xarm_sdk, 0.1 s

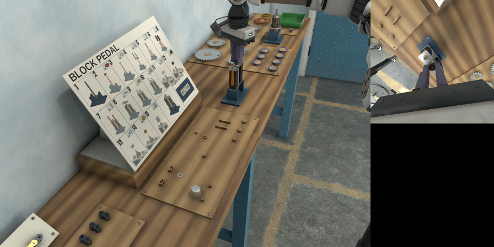R 666 -328 148, 0 -1 -100, 90 -44 1, 16. Camera 354 624 643, 39 -69 -61, -89 -45 -7
arm.set_servo_cartesian([666.4, -328.0, 147.7, 179.5, 0.4, 63.8])
arm.set_gripper_position(125)

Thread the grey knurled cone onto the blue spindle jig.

arm.set_servo_cartesian([666.5, -328.1, 145.8, 179.6, 0.2, 38.1])
arm.set_gripper_position(95)
